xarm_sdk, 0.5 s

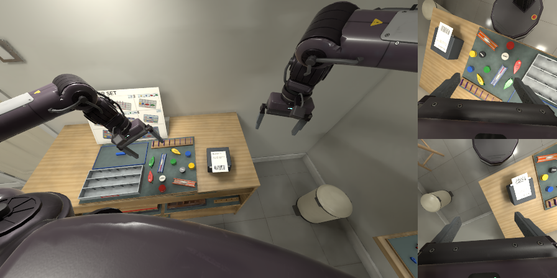R 496 -127 1188, 0 0 -100, 0 100 0, 110. L 382 332 1072, 8 -35 -93, -60 73 -33, 110. Base. Camera 128 20 1553, 59 14 -80, 23 -97 0
right.set_servo_cartesian([495.7, -127.1, 1187.8, -179.9, -0.1, 180.0])
right.set_gripper_position(850)
left.set_servo_cartesian([382.2, 331.8, 1072.1, -160.6, -8.9, -143.8])
left.set_gripper_position(850)
base.move(0.0, 0.0, 0.0)

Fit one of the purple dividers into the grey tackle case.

right.set_servo_cartesian([495.9, -127.2, 1187.6, -180.0, -0.1, 180.0])
left.set_servo_cartesian([387.3, 279.9, 1049.6, -165.1, -7.9, -151.2])
base.move(-0.1, 0.0, 0.0)
